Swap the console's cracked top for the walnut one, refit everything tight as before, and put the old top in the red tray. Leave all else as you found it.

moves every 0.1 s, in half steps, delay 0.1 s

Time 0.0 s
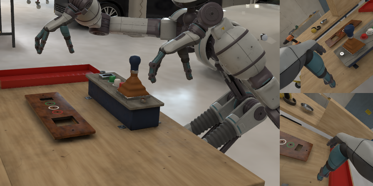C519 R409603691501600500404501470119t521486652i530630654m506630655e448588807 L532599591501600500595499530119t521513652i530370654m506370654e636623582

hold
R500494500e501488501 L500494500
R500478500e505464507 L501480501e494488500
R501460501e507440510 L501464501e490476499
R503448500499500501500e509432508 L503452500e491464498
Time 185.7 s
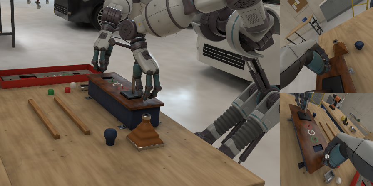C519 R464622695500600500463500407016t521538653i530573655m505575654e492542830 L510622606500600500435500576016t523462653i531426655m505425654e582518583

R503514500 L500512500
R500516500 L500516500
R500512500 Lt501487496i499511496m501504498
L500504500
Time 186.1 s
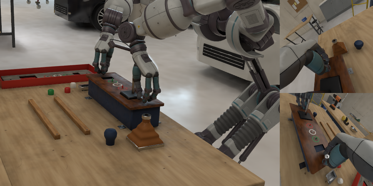C519 R464624695500600500463500407016t521538653i530572655m505575654e491543829 L510625606500600500435500576015t523462653i531426655m505426654e582519583

hold
hold
R500504500501524499500e497516503 L499502501500526500500
R500504500501550499500e493530499 L499502501500552500500
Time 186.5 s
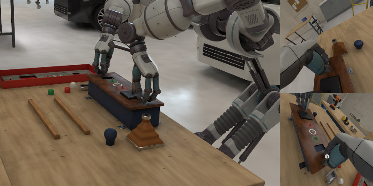C519 R464624695500600500461500408016t521538653i530572655m505575654e491543830 L510625605500600500437500577015t523462653i530427655m506426653e582519583

R499502499500562500500 L499502501500560500500
R499502499500568500500t502514496m501493497 L500504500500566500500e543502480
R499502499500578500500 L500504500499578501500
R497502497501586501500 L500504500499586501500
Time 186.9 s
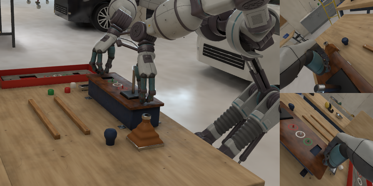C519 R463624695501600500418501443016t521538653i530573655m506575654e489546824 L509625606500600500488500599015t522462653i530427655m506426653e592518579

R497502497501594501500 L500502500500594500500
R497502497501602501500e473488399 L499504501500602500500
R497502500501604501500 L500504500501604501500
R497502500503600500500 L500504500501600501500t501486496i499509497m500503499e628574455
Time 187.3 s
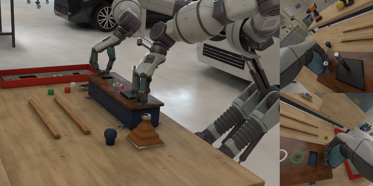C519 R463624695501600498400501503016t521538653i530572655m506575654e485545810 L509625606501600500549500587015t522462653i530427654m506426653e607522573

R499502499503592500500e489486397 L500504500500592503500
R500502500503582500500e502448401 L500502500500582503500
R500502500504576498500e512428402 L500504500501576501500
R500502500504570498500e512444419 L501504499501570501500e554528495
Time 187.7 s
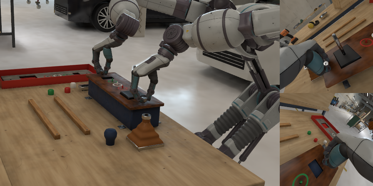C519 R462624695500600499428501569016t521538653i530573655m506575654e483537785 L509625607501600499595499532016t522463653i530427654m505426653e633537566

R499502501503564500500 L501504499501562501500
R500502503501560499500 L499504499503558500500
R500502500501558499500e497516468 L499504499503558500500
R500502500501556499500 L500504497501556501500
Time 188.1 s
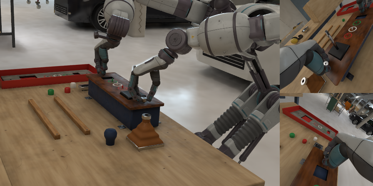C519 R462624695500600500466500594016t521538653i530572655m506575654e483537776 L510625607501600499599499487016t522463653i530427654m505427653e639539565

R501502501500554500500 L500504497501556501500e497524494
R501502501500554500500 L499504499501556499500e490538491
R500502500501556499500 L499504499501556499500e480534492
R500502500500560497500 L499504499501560499500
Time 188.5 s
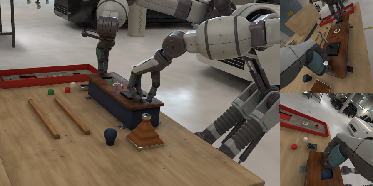C519 R462624696499600500507500600016t521537653i530572655m506575654e483541772 L510625607500600499585499448015t523463653i530427654m505427653e637545564

R501502501499564499500e496520496 L499502499500564500500
R501502501499566499500 L499504499500568500500
R501502501499576499500 L499504499501576499500
R501502501499584499500e494520519 L499504499501586499500t499486496m501502499
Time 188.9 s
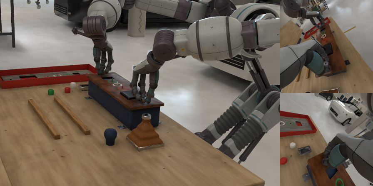C519 R462624696499600500556500583016t521537653i530572655m506575654e482545773 L511625607499600499548500412016t523463653i530427655m505427653e626544564

R501504501499592499500 L496504499500596497500
R503502503499600499500i500489496m500495498e495512553 L497504500500602497500
R501502501499606499500 L497504500500606497500
R503502500497606500500 L497502500499608499500
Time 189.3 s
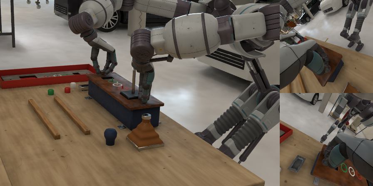C519 R463624697500600501597500523015t521537653i530572655m505574654e481548783 L511625606499600500476500403016t522462653i530427655m506426653e605540568

R503502500497606500500e507496599 L496502499497608497500
R503502500496608499500 L496504499497608497500e404472539
R503502500494608500500 L496504502497608497500
R503502500496606502500 L496502502497608497500
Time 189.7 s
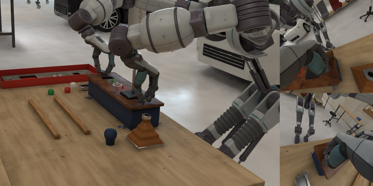C519 R464624696500600502589501454015t521537653i531571654m505574654e482546799 L511625605499600501418500442016t522462653i530427655m506426653e590537573

R501502499496602502500 L496502502496606499500
R501502499496600502500e535440574 L496502502496602499500
R501502499496576502500 L497502503497578497500
R500502500496536502500 L499502501499538499500
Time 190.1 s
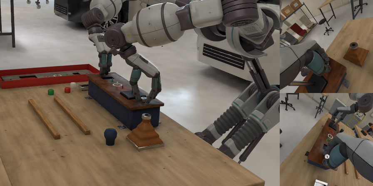C519 R464624696501600501528501404015t520537653i531571654m505575654e490534818 L510625605500600500402500519016t523462653i530426655m506426653e580532579

hold
hold
R499502501499496501500t503511498i499493498m501496499 L499502501500496500500t499489498i499507498
R499502501500494500500t501504499i500498499m500499499 L497502503500494500500t500496499i500502499m500501499
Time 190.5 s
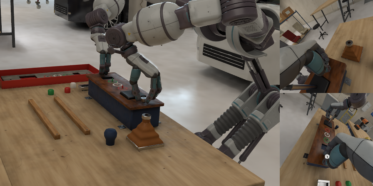C519 R464624696500600500525500403016t520537653i530571655m505575654e490533820 L510625605500600500403500522016t522462653i530426655m506426653e580532579

R499500501500494500500t500499500i500500499m500500499 Lt500501500i500499500m500499500
Ri500500499m500501500 L497500503500498500500
R497500500t500499500i500501500 Lt500501500
R497500500500492500500m500501500 L500498503500492500500t500501500i500500499m500499500
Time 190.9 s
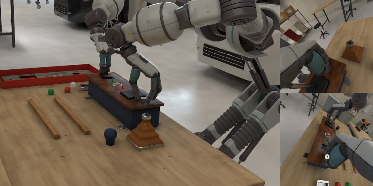C519 R464624696500600500528500404019t520535653i531573654m505576654e490534820 L510625605500600500402500520019t522463653i530424655m506424654e580532579

R499500501501458501500t500497500i500502500m500503500 L500500503500458500500t500503500i500498500m500497500
R497500503501424501500t500493500i500508500m500508500 L499500501500422500500t500507500i499493499m500493500
R496502502501404499500t501495500i499512500m500509500 L499502499501404501500i499491499
R496502499501398499500t501499500i499508500m500505500e469538406 L500500497501398501500t500503500m500496501
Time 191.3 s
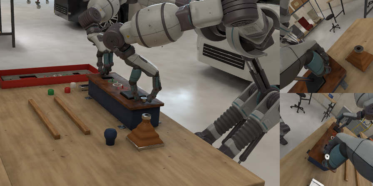C519 R463624697499600499569500428032t520530653i531582655m505584654e485544812 L510625606500600499404500472032t522469653i530417654m506418654e582534577

R500500497503394500500i499503500m501501500 L503500497503396500500t500499501i500498501m500498501
R500498497503394500500 L504498498503394503500i500501501
R499500499504394498500m500499500 L503500500503394503500t500498500
R499498499504394501500e494496394 L501498501503394503500
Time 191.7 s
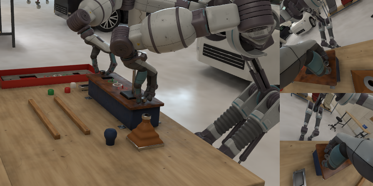C519 R463624696500600498600500499033t521531653i530585655m506585654e481549791 L510625606500600499453499412033t522469654i530415655m506416654e597537571

R499500499504394501500 L503498500503394503500
R500500497504394501500e508466415 L503498500503396503500
R500498497503400503500 L501498501503400503500
R500496497503404503500 L503498503502404504500
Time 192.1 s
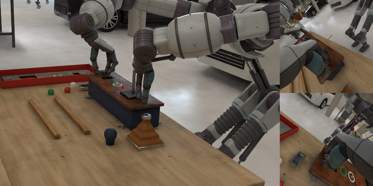C519 R462624696501600498572500570033t521531653i530585655m505584654e482544775 L510625606502600499528499404032t522468653i530415655m506416654e618541565

R499500499503412503500 L502498504502414504500
R499498499503424503500 L500498503502426504500
R499498499503432503500 L500500500500432503500
R500500497501436501500 L500500500500436503500
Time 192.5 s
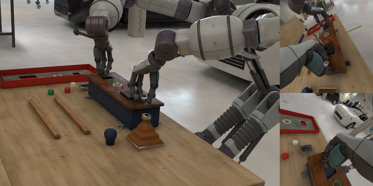C519 R462624696501600500520500598033t521531653i530585655m505584654e483541772 L510625606501600500577499436032t522468653i530415655m506416654e634542564

R500500497501440501500e506474505 L500498503500440503500
R501500499500446503500 L500498503500444503500
R501498499500448503500 L500498503499446501500
R500500500500446500500 L500500503499446501500e509492502
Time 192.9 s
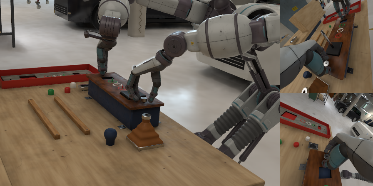C519 R462624695500600500477500597033t521531653i530585655m505584654e484536774 L510625606501600501597499475032t522468653i530415655m506416654e639538566

R499500499500444500500 L499500501499446501500e504524496
R501500499500442500500 L500500500499444501500e497526494
R501500499500442500500 L499500499499442501500
R501500499499438501500 L499498501499436501500
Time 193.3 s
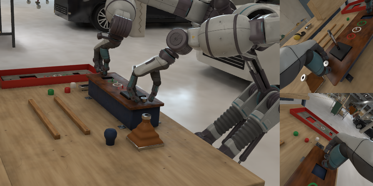C519 R463624695501600501438500578033t521531653i530585655m505584654e484533780 L510625606500600501598499518032t522468653i530415655m506416654e638541565

R501500501499432501500 L497498503497430500500
R501500501500426500500e507484563 L497500503497424500500
R501500501499418499500 L497500500497416500500
R501500501497410500500e512494596 L497500500499408499500
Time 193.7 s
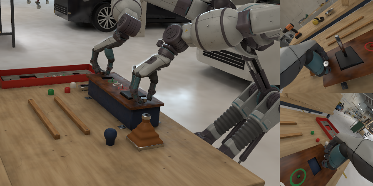C519 R463624695500600501405500533033t521531653i530585655m505584654e486530793 L510625606499600501573500569032t522468653i530415655m506416654e623530568

R500502503497402500500 L499500501499402499500
R500500503499398499500 L499500501497398497500
R502498504499402499500e521516607 L499500501497402497500
R503500503496408499500 L499500501498408496500
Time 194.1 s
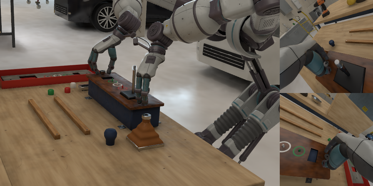C519 R463625695500600502409500460033t521531653i530585655m505584654e489531815 L509625606498600501507499600032t522468653i530415655m506416654e598520576

R501500501496418499500e520512570 L500500500500418497500
R499500501497432497500 L500500500500432497500
R499498501498442496500 L500500500500440497500e454504517
R500500500498444496500 L500500500500444497500
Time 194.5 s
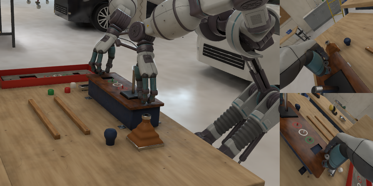C519 R464625695499600502443501418033t521531653i530585655m505584654e492532825 L509625606499600500454499589032t522468653i530415655m506416654e585519582

R497500500497462497500 L500500500500460497500
R497500500497486497500
R500500500499498499500
hold
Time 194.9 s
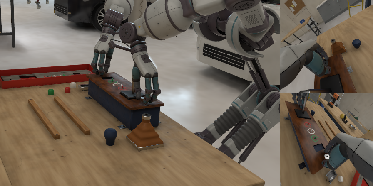C519 R463624695500600500459500409033t521531653i530585655m505584654e493534827 L509625606500600500439500579032t522468653i530415655m506416654e582519583

Rt500501500 Li500502500m500501500
R500500500499502499500t500504500i500496500m500496500 L499500499500502500500t499496500i500505500m500504500
R497500500500506500500t500505500i500495500 L499500499500504500500t499495500i500506500m500505500
R500500500500506500500t500505500i500495500m500496500 L500500500500504500500i500506500m500505500
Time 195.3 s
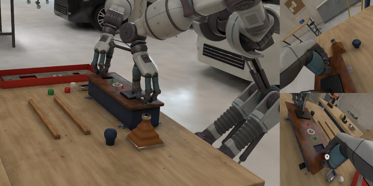C519 R463624695500600500457500410026t521534653i530581655m505581654e493534827 L509625606500600500440500580025t521465653i530420655m506419655e582519583

Rt500504500i500495500m500496500 L501500501500504500500t500496500i500506500m500505500
R500500500t500504500i500495500m500496500 Lt500496500i500502500m500505500
R499500501500502500500t500499500i500495500m500496500 L500500500t500501500m500505500
Ri500497500m500495500 Lt500498499i500505498m500501499
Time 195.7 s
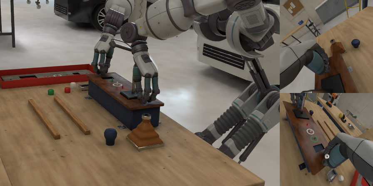C519 R464624695500600500455500410019t521537653i530576655m505578654e493534827 L510625606500600500442500581019t521462654i530422655m506424655e582519583

R500500500500502500500t500503499m501500500 L500500500500502500500t501488497i500511497m500503498
R500502500500520500500t501513497i500493497m501498498e496514499 L499500501500522500500t502481495i500514496m500504498
R500502500500544500500t502522494i500487495m500495497e489542500 L499500501500546500500
R499500499500560500500t503522493i500487495m500493497e483558495 L501500501500560500500m501505498
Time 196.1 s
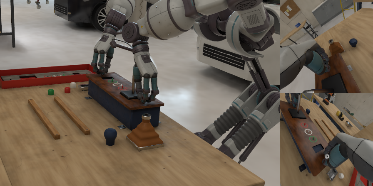C519 R464625695500600500441500419016t521539653i530575654m506576654e492538827 L509625606500600500456500590015t521461653i531425655m505425654e585519582

R499500499500570500500t503524492i499485494m500492497 L501500501500568500500t502482495i499513496m501506498
R497498497501580501500 L500500500500578500500t502480493i499514495m501507497
R497498497501590501500t503522493 L500500500500590500500t502477492i499516494
R497498497501598501500i499485495 L503500500500598500500t502476492m500508497
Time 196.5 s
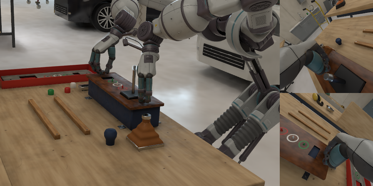C519 R463625695501600499406501466015t521540653i530574654m505576654e487542818 L509625606501600500514500599015t521461653i531426655m506425654e599520576

R496498499501602501500e476488393 L503500500501600501500m500507497
R497498500501598501500 L501500499501598501500e632566451
R497500500504594501500 L501500499500594503500
R497500500503586500500e492490403 L501500499500588503500
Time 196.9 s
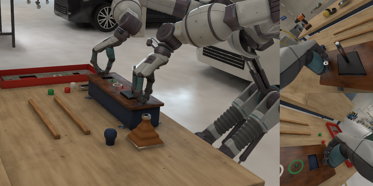C519 R463625695500600498405501530015t522539653i530574654m505575654e484541802 L510625607501600500571499571015t522461653i531426654m505426654e617527569

R499500501503580500500e506448408 L501500499501582501500
R499500501503576500500e515434410 L501500499501576501500e573542489
R499500501503568500500e515448424 L501500496504568501500
R499498501501560499500e513464439 L500500497503560500500
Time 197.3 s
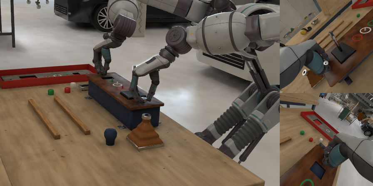C519 R462625695499600499443500582015t522539653i530574654m505575654e485531779 L510625607501600499599500512014t521461653i531426654m505426654e638540565

R499498501501558499500 L500500497501556501500
R499500501501556499500 L500500497501556501500
R500498503501554499500e492530482 L498500496501554499500e497514497
R500500503500554500500 L497500497501554499500e490528493
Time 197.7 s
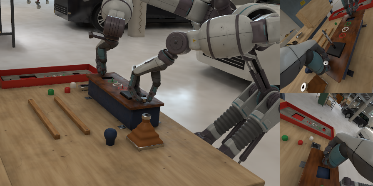C519 R462625695500600500483500598015t522539653i530574654m505575654e485533772 L510625607500600499595500470014t522461653i531426655m505426654e640542565

R500500503500554500500 L497500497501556499500e486530492
R501500501500558500500 L498500496503558500500
R501500501500562497500 L499500499501562499500
R501500501500566497500 L497500500501566499500
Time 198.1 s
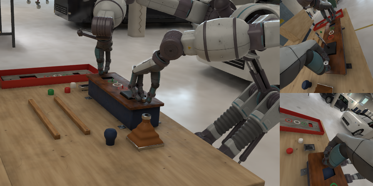C519 R462625696499600500521500598015t522539653i530574654m505575654e484537770 L511625606500600499577500437014t522461653i531426655m505426654e637546564

R501500501499572499500t501523492m501495498 L496500499501574499500
R503500503500582500500e495516520 L497500497501582499500
R503500503499590499500 L496500499500590497500
R503500503499596499500 L496500499500598497500
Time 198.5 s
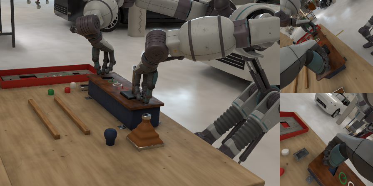C519 R462625696499600501571500570015t522539653i530574654m506575654e483541772 L511625606499600500530500405014t522460653i531426655m505426654e624544564

R503500503497602500500e495506564 L496500502500604497500
R504500501497604500500 L496500502500606497500
R504500501496604499500 L496500502499606499500
R503500500496604499500e510492604 L496500502497606497500
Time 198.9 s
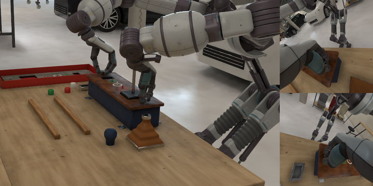C519 R463625696499600501600501491015t522539653i530574654m506575654e482543790 L510625605498600501445500416014t522460653i531426655m505426654e597539570

R504500498497606500500 L494500503497606497500e414468540
R504500498497606500500 L496500502497604497500
R503500500496604502500 L497500503497604497500
R503500497496604502500e537440581 L496500504497606497500
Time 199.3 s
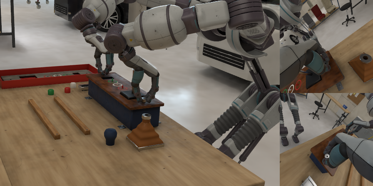C519 R463625696500600502563501422015t521539653i530574654m506575654e486537810 L510625605499600501402499480014t522460653i531426655m505426654e583534577

R503500497496590502500 L497500503496594499500
R501500499496552502500 L499500501496554499500
hold
L499500501
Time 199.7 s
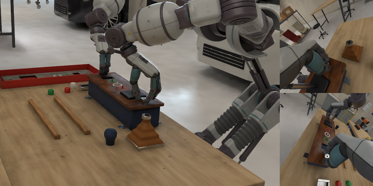C519 R464625696501600500524500403015t520539653i530574654m506576654e492527817 L510625605500600500403500524014t522460653i531425655m505426654e579531579

hold
Rt501515496i500490497m500496499 Lt501484495i498511496m501505498
R499500499499494501500t500504499i500498499m500499499 L500500503500496500500t500496499i500503499m500501499
R499500499500492500500t500499500i500501500m500501500e493522505 L500500503500494500500t500501500i501500500m500499500
